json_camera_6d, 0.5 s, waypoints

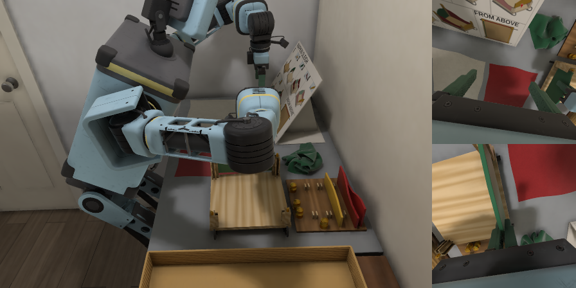R 129 42 1059, 6 82 57, 0 -57 82, 6. L 157 -220 1182, 7 81 58, -1 58 -81, 110. Base. Camera 1527, -7 -81 -58
{"right": {"position": [0.129, 0.042, 1.059], "rotation": [-0.998, 0.051, 0.039, 0.003, -0.574, 0.819], "gripper": 0.006}, "left": {"position": [0.157, -0.220, 1.182], "rotation": [0.998, -0.047, -0.047, -0.010, 0.585, -0.811], "gripper": 0.110}, "base": [0.000, 0.000, 0.000]}

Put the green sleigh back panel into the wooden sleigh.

{"right": {"position": [0.129, 0.052, 1.066], "rotation": [-0.998, 0.054, 0.037, -0.001, -0.572, 0.821], "gripper": 0.000}, "left": {"position": [0.157, -0.220, 1.182], "rotation": [0.998, -0.047, -0.047, -0.010, 0.585, -0.811], "gripper": 0.110}, "base": [0.000, 0.000, 0.000]}
